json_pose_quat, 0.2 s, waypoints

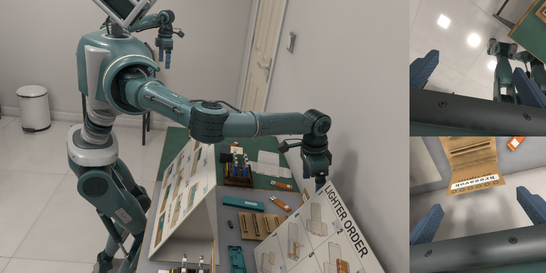R 509 -550 172, 20 -7 -98, 35 94 0, 110. L 298 366 281, 0 0 -100, 0 -100 0, 110. Base. Camera -126 -1148 708, 37 81 -46, 93 -36 11
{"right": {"position": [0.509, -0.550, 0.172], "rotation": [0.107, 0.177, 0.978, -0.017], "gripper": 0.110}, "left": {"position": [0.298, 0.366, 0.281], "rotation": [0.000, 1.000, 0.000, 0.000], "gripper": 0.110}, "base": [0.000, 0.000, 0.000]}

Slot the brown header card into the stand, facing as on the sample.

{"right": {"position": [0.509, -0.551, 0.169], "rotation": [0.111, 0.177, 0.978, -0.018]}}
